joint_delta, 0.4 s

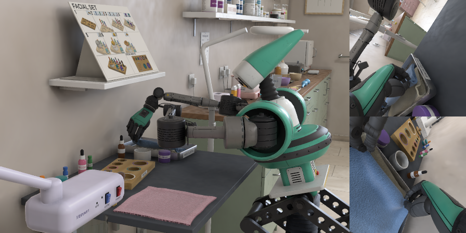R joints 101 34 -72 59 -83 68 109, 732 -183 838, 35 -14 -93, 11 99 -11, 0, tips 17 48 121, 20 63 125, 4 59 125, -13 56 121, -27 58 109. L joints 105 22 -87 96 86 -45 -27, 541 -135 836, 35 -13 -93, 11 99 -10, 0, tips 15 -58 119, 22 -70 125, 4 -69 124, -12 -67 122, -28 -69 109. Torso joints 112. Base. Camera -189 1764 1343, 35 -92 -18, -93 -36 2

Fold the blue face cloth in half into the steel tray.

R498501502501502498500500t502521489i500485495m500492496r500501500l500500500 L500501501499505496493500t503484490i499516495m500505498r500500500 B500500500
